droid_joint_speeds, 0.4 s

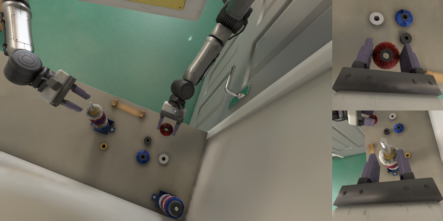R joints -32 30 -7 131 68 -59 118, 236 -155 238, 24 80 -55, 96 -29 0, 37. L joints -35 16 -25 104 126 16 59, 240 143 70, 81 -21 -55, -25 -97 0, 55. Torso joints 561. Base. Camera 459 55 841, -36 9 -93, -9 99 13

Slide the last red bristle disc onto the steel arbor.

[0.47, 0.13, -0.09, 0.21, 0.13, -0.40, 0.39, 0.60, -0.09, 0.03, -0.37, 0.55, 0.21, 0.54, -0.43, 0.43, 0.004, 0.000, 0.000, 0.000]
